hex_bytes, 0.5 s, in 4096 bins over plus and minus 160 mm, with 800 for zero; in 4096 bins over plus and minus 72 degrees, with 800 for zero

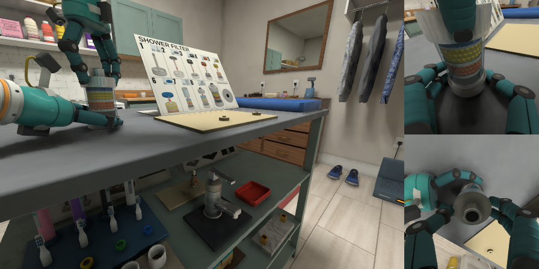R -221 -29 353, 0 100 -1, 9 1 100, 55, tips 0 -36 145, 12 35 147, -12 36 146. L -214 58 349, 29 30 91, 93 13 -34, 58, tips 0 30 144, 12 -48 147, -12 -43 150. Base. Head -33 15. Camera 957, 0 26 97, 100 0 0

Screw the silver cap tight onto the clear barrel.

7FC7FA7E080080080088F80068886680092B84380092F83C8067F77E880080080080F8008EC82F8007DE800800676840800800800800800
